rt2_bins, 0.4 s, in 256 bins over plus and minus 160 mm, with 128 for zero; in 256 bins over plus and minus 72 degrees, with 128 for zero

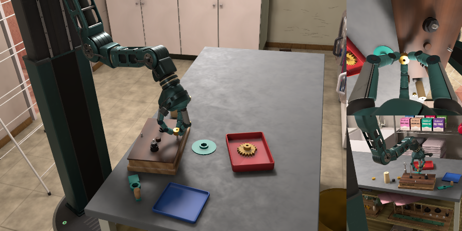R 510 28 89, 0 0 -100, -100 9 0, 21, tips 0 -19 151, 16 9 151, -17 10 151. Base. Camera 1213 -666 747, -61 59 -52, 73 68 -7

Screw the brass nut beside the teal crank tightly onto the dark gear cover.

0 128 128 116 128 128 128 244 128 128 128 128 128 128 128 128 128 128 128 128
